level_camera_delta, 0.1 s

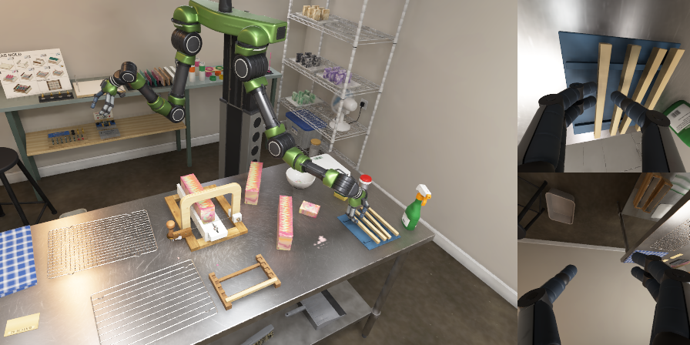R -708 777 1531, -43 77 -48, 75 0 -66, 79, tips 0 -48 146, 12 48 147, -12 48 147. L 535 1031 1156, 25 97 0, 86 -22 46, 19, tips 0 19 145, 12 -18 147, -12 -18 146. Base. Camera 1078, 5 58 81, 100 -8 0

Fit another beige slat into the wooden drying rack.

R500500500500500500501t500500500i500500500m500500500 L500513501500500500499t500500500i500501500m500500500 B500500500
